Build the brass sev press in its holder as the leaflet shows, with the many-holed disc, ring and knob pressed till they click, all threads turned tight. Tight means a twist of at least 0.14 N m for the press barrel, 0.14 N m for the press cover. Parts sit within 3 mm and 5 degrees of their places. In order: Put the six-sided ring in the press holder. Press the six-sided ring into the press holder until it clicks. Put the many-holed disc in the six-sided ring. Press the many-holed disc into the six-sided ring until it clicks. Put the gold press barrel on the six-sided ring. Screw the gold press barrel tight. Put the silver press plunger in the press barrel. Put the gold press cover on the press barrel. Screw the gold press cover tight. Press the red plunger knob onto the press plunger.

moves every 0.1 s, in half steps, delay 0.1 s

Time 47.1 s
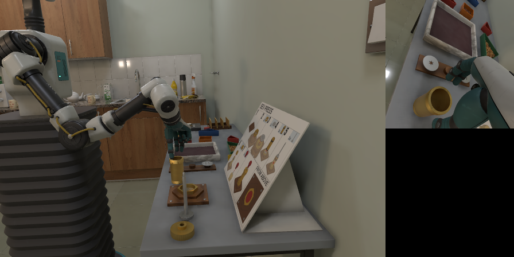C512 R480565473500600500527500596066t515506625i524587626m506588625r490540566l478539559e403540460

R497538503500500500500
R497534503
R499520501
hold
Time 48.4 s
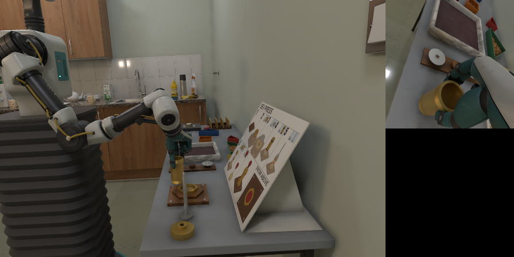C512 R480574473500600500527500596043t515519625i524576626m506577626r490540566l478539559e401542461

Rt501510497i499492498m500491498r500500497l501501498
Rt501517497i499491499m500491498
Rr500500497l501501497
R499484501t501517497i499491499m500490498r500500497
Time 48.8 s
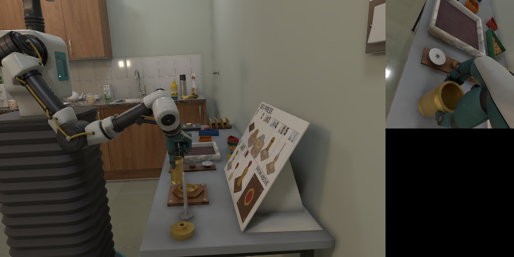C512 R480574473500600500527500596041t515518624i524574625m506574625r491540563l479540557e401542461

R499464501500498500500l500500498
R504446487500492500500r500500497l500500498
R511438463500486500500t501515497m500492497l500500498
R519444440500482500500t501517497i499491498m500491497r500500497l500501498
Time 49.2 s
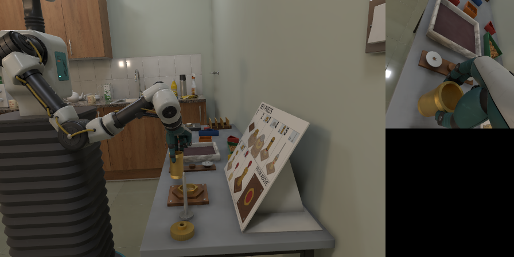C512 R481567471500600500523500597041t515518624i524574626m506574626r491540560l479540555e403540459

R521462426500482500500r499501498l500501498
R524478418500482500500l500501498
R525490419500482500500r499501499l500501498
R521502432499484499500
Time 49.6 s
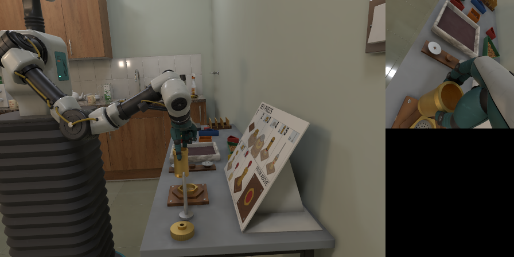C512 R486560454500600500510500600040t515518624i524573626m507574625r490541558l478541552e411531448

R513514452499488499500r500501499
R505514472499492499500
R501502490
Rr500502499
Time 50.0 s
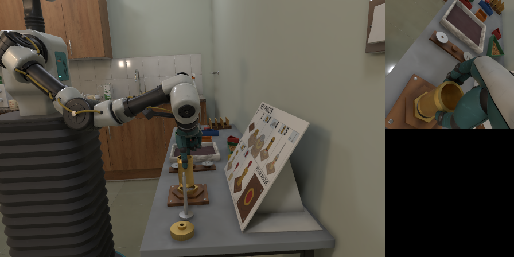C512 R489564444500600500502500600040t515518624i524573625m507574625r490542557l478542551e418522444

hold
hold
R500502503
R501508504
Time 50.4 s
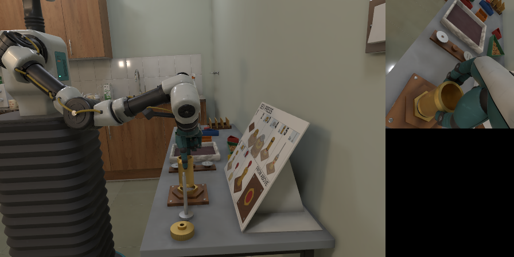C512 R489564444500600500502500600040t515518624i524573625m507574625r490543556l478542551e418522444

R500506506
R497502503
R496500501
R497500500
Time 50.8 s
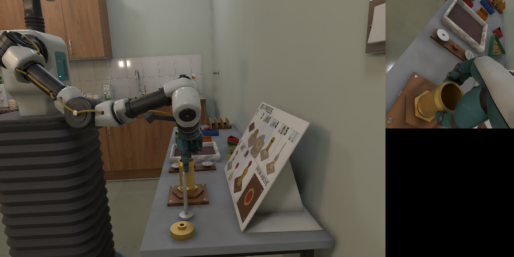C512 R490566444500600500502500600040t515518624i524573625m507574625r490543556l478542551e418522445

R499502501
R497500503
R497498503
hold
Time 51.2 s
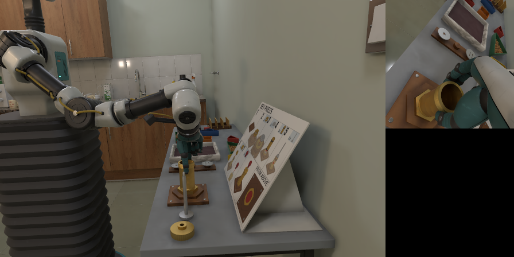C512 R490568444500600500502500600040t515518624i524573625m507574625r490543556l478542551e418522445

hold
R499494501500530500500
R499494501500562500500
R497496500500586500500
R499496499500602500500
